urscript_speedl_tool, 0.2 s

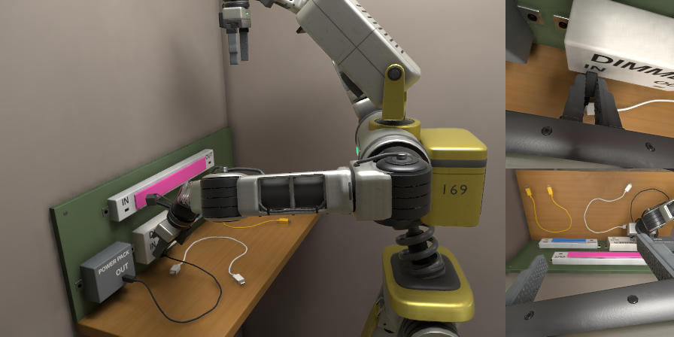R -37 71 1152, 0 100 0, -19 0 -98, 110. L -272 544 1022, -53 81 24, 42 0 91, 13. Base. Camera 614, -2 31 95, 100 5 0

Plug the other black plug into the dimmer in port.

speedl(in_tool([0.000, 0.000, 0.000, 0.00, 0.00, 0.00]), a=5) # right
rq_move(0) # right
speedl(in_tool([0.017, 0.000, 0.012, 0.00, 0.00, 0.00]), a=5) # left
rq_move(255) # left
set_base([-0.001, 0.001, 0.00])
